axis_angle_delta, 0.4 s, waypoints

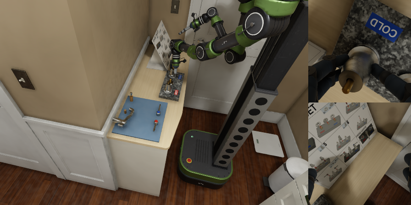R 390 -467 317, 46 -45 -77, -71 -71 0, 126, tips 0 -75 146, 12 74 147, -12 74 147. L 441 -231 78, 10 -25 -96, -38 89 -27, 30, tips 0 23 144, 12 -23 146, -12 -24 146. Base. Camera 333 1028 988, 13 -69 -71, -97 -24 5

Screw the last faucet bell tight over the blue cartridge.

right position: 0.0 0.1 0.0; rotation: -0.99 0.13 -0.01 0.1; index: 0.0 0.0 0.0; middle: 0.0 0.0 0.0
left position: 0.5 0.0 0.0; rotation: 0.00 -0.01 -1.00 61.6; gripper: 1.5; thumb: 0.0 -3.5 -1.8; index: 0.0 3.1 -1.4; middle: 0.0 3.1 -1.4
base: 0.0 0.0 0.0
